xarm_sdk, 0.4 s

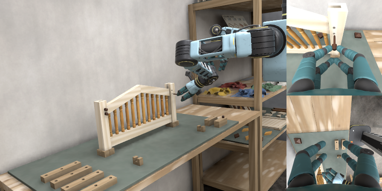R 531 -226 317, -2 0 -100, -100 0 2, 40, tips 18 -28 131, 19 28 131, -19 28 131, -19 -28 130. L 592 42 193, 82 4 -57, 5 -100 0, 8, tips 19 12 130, 19 -12 130, -19 -6 130, -19 5 130. Base. Camera -348 1189 485, 73 -66 -18, -68 -72 -8
right.set_servo_cartesian([531.3, -225.9, 317.3, 178.9, 0.0, -89.7])
right.set_gripper_position(307)
right.move_thumb(18.5, -28.1, 130.9)
right.move_index(18.6, 28.4, 131.0)
right.move_middle(-18.6, 28.2, 131.0)
right.move_ring(-18.6, -27.9, 130.5)
left.set_servo_cartesian([592.0, 41.6, 192.7, -180.0, -55.0, 3.0])
left.set_gripper_position(60)
left.move_thumb(18.5, 12.4, 130.3)
left.move_index(18.6, -11.7, 130.4)
left.move_middle(-18.6, -6.1, 130.1)
left.move_ring(-18.6, 5.4, 130.4)
base.move(0.0, 0.0, 0.0)

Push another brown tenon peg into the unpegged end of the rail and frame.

right.set_servo_cartesian([531.3, -225.9, 317.3, 178.9, -0.1, -89.7])
right.move_thumb(18.5, -28.2, 130.8)
right.move_index(18.6, 28.3, 130.9)
right.move_ring(-18.6, -27.6, 130.4)
left.set_servo_cartesian([596.0, 43.0, 194.2, -180.1, -54.9, 3.1])
left.set_gripper_position(0)
left.move_thumb(18.5, 5.5, 127.6)
left.move_index(18.6, -0.3, 125.8)
left.move_middle(-18.6, 4.7, 125.1)
left.move_ring(-18.6, -5.4, 125.1)
base.move(0.0, 0.2, 0.0)
